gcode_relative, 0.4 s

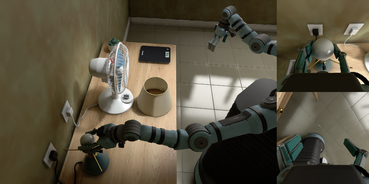R 552 -212 159, 0 0 -100, 0 -100 0, 120. L 457 781 226, 59 57 -57, 69 -72 0, 58. Camera 0 880 1047, 50 -40 -77, -63 -78 0

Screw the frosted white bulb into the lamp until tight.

T1 G91 G1 X0.0 Y-0.2 Z0.0
T2 G91 G1 X1.4 Y-0.5 Z1.6 A5.6 B-6.3 C-13.7 S55.3
